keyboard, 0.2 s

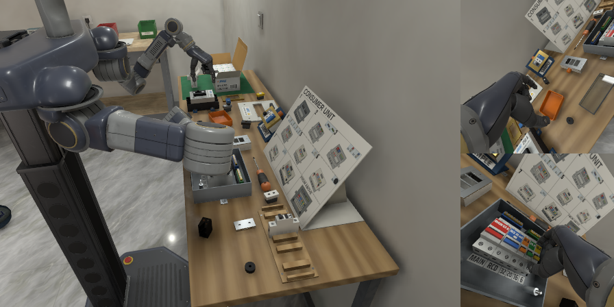R -55 586 760, 0 100 -1, 99 0 15, 25, tips 16 19 124, 16 73 125, 6 45 63, -10 43 56, -22 42 51. L -128 430 1212, 0 100 0, -97 0 26, 49, tips 15 -3 124, 15 -91 126, 6 -44 74, -10 -40 66, -21 -39 60. Base. Camera 656, -2 56 83, 100 4 0

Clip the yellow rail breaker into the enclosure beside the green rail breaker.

R> w1 x15 thumb 0 -6 2 index -1 4 1 L> x1
